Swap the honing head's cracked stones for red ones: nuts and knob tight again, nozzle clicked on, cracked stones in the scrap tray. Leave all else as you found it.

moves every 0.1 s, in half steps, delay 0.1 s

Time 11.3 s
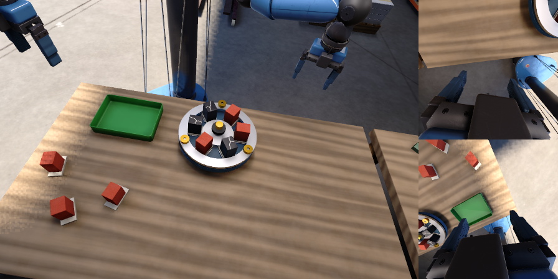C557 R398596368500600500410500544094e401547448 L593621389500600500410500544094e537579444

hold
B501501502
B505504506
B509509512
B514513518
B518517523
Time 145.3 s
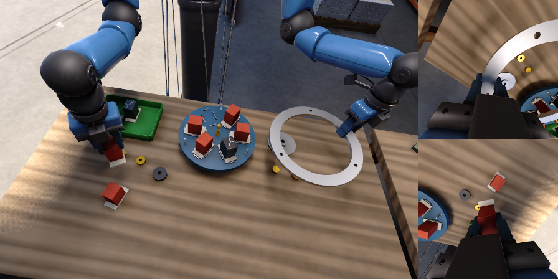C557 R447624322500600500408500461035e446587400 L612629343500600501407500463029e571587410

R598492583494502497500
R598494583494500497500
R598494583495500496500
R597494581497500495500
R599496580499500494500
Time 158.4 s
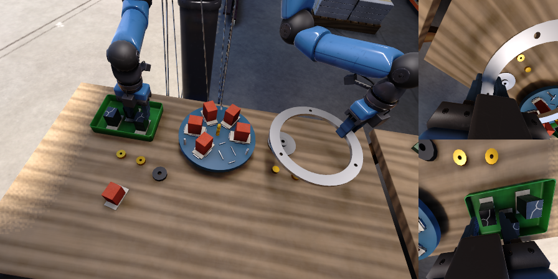C557 R449650368499600498401499516047e444593449 L612629343500600500407500463029e571587410

R493482458500506500500
R490490437502508499500
R489496413502508499500
R486498396500508500500
R484500388500508500500
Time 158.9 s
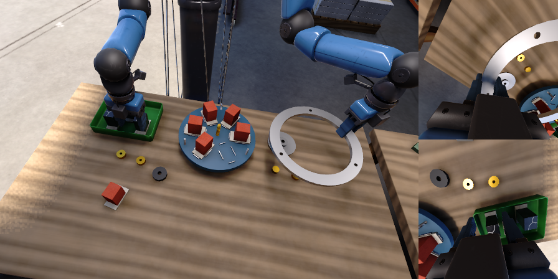C557 R447647351499600499403499522060e445594434 L612629343500600500407500463029e571587410

R484502388500508500500
R486504387500508500500
R487504389500510500500
R485504394500510500500
R486504400499508498500
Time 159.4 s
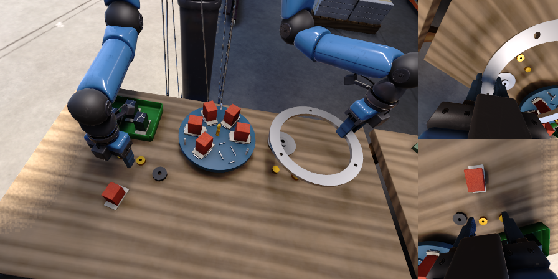C557 R443648320499600500405499531060e445588403 L612629343500600500407500463029e571587410

R489504417499508498500
R493506438498506501500
R496506463498504501500
R498504483
R499502494
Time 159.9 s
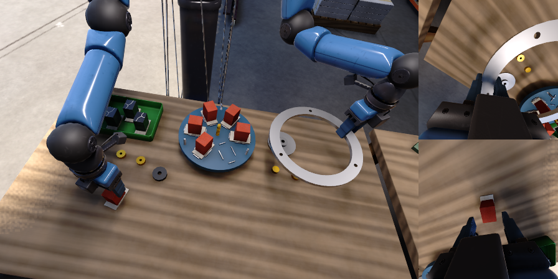C557 R440650302499600501407499536060e443576381 L612629343500600501407500463029e571587410

R499502498
hold
hold
hold
R497510504500502500500
R498522505499504498500
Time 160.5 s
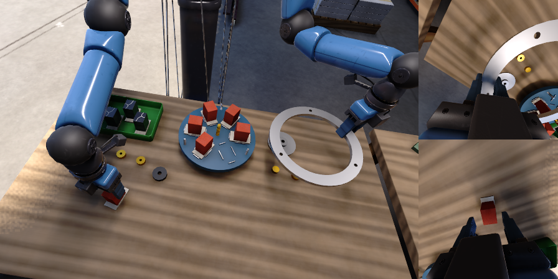C557 R440651301500600500407500536060e443575380 L612629343500600501407500463029e571587410

R498530505
R499534503
R498528501500500500500
R500516500500500500464
R500506500
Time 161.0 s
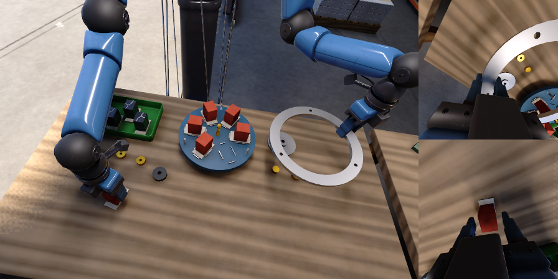C557 R440658302500600500407500538060e443573378 L612629343500600500407500463029e571587410

hold
hold
hold
hold
hold
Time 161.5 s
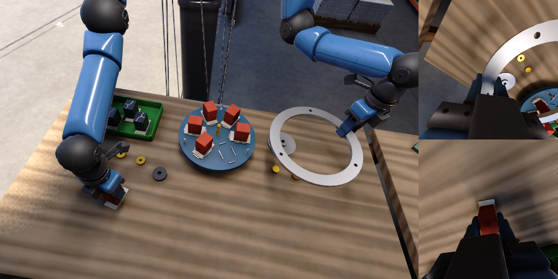C557 R440659302500600500407500538036e443572377 L612629343500600500407500463029e571587410

hold
R498498501500500500490
R498488501
R498478501
R500466500
R501456502
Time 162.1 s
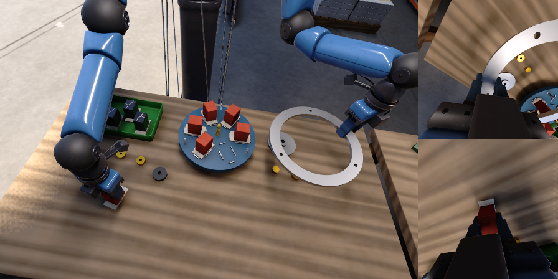C557 R440657302500600500407500538035e443573378 L612629343500600501407500463029e571587410

R510450506500494500500
R523450513500488500500
R545448519500482500500
R568446529500476500500
R592446538500474500500
